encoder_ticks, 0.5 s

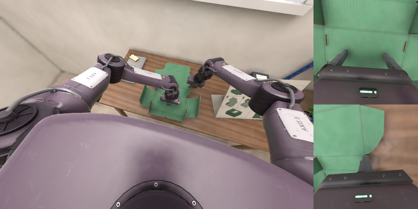R joints 71 15 -100 48 -53 -1 122, 624 -98 882, 17 17 -97, 3 -98 -17, 0. L joints 67 13 -109 77 -54 -31 152, 476 24 837, 26 1 -97, 3 -100 0, 109. Torso joints 870. Base. Camera 112 18 1558, 40 12 -91, 28 -96 0
2859,2218,908,2593,1446,2039,3437,0,2806,2192,810,2919,1431,1701,3780,109,870,0,0,2048

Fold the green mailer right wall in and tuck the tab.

2871,2315,939,2780,1421,1965,3499,0,2797,2176,801,2893,1431,1700,3774,110,869,0,0,2048
